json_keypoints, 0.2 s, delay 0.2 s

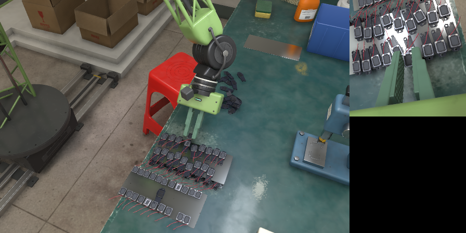R 996 -137 39, 1 -63 -78, -100 -1 -1, 14. Base. Camera 1158 -597 695, -27 59 -76, 91 41 0
{"arm": {"points": [994.5, -61.9, 132.0, 1012.8, -137.1, 38.7, 979.1, -137.5, 38.5]}, "base": [0.0, 0.0, 0.000]}

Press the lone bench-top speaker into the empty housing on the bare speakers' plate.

{"arm": {"points": [987.2, -154.3, 131.0, 1004.1, -228.9, 37.5, 976.4, -229.9, 37.4]}}
